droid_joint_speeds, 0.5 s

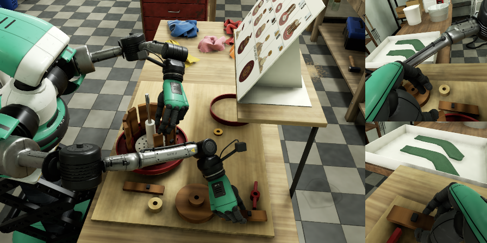R joints 118 19 -121 59 66 -76 144, 768 -240 36, 54 3 -84, 5 -100 0, 13, tips 15 27 124, 15 66 125, 7 44 71, -10 40 63, -21 39 57. L joints 111 25 -73 82 119 -66 2, 513 -82 215, -33 -31 -89, -46 88 -13, 34, tips 15 -22 124, 23 -71 126, 7 -72 125, -10 -41 65, -22 -39 59. Torso joints 153. Base. Camera 653 -749 826, -8 75 -66, 99 10 -1

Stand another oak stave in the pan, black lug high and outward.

[0.39, 0.86, 0.16, 1.01, 0.13, 0.44, -0.34, 0.99, 0.000, -0.014, 0.005, -0.002, 0.011, 0.005, 0.000, 0.000, -0.010, 0.000, 0.001, -0.008, 0.000, 0.000, -0.006, -0.20, -0.09, 0.23, -0.24, 0.22, 0.08, -0.26, 0.64, 0.000, 0.000, 0.000, 0.000, 0.000, 0.000, 0.000, 0.000, 0.000, 0.000, 0.000, 0.000, 0.000, 0.000, 0.000, 0.001, 0.000, 0.000, 0.000]
